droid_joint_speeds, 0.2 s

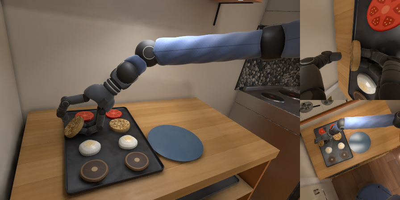R joints 70 38 -88 87 -37 2 -115, 906 -36 923, 28 64 -72, -28 -66 -69, 42, tips 0 -33 158, 15 32 160, -15 31 161. Torso joints 828. Base. Camera 403 183 1282, 58 -71 -41, -72 -67 14

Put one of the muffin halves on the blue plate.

[-0.02, 0.03, -0.01, 0.01, 0.02, 0.00, -0.03, 0.88, 0.000, 0.036, 0.000, 0.000, -0.031, 0.000, 0.000, -0.031, -0.002, 0.000, 0.000, 0.000, 0.00]
